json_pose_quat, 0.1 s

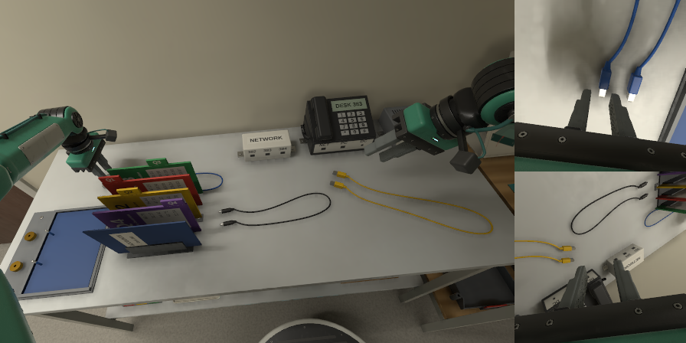R 499 -125 234, 24 51 -83, 3 85 53, 36. L 686 600 28, 1 1 -100, -100 9 -1, 25. Base. Camera 178 134 643, 59 -1 -80, -8 -100 -5
{"right": {"position": [0.499, -0.125, 0.234], "rotation": [0.112, 0.047, 0.955, 0.270], "gripper": 0.036}, "left": {"position": [0.686, 0.600, 0.028], "rotation": [0.006, -0.676, 0.737, 0.001], "gripper": 0.025}, "base": [0.000, 0.000, 0.000]}

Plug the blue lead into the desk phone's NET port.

{"left": {"position": [0.686, 0.601, 0.016], "rotation": [0.007, -0.676, 0.737, 0.000]}}
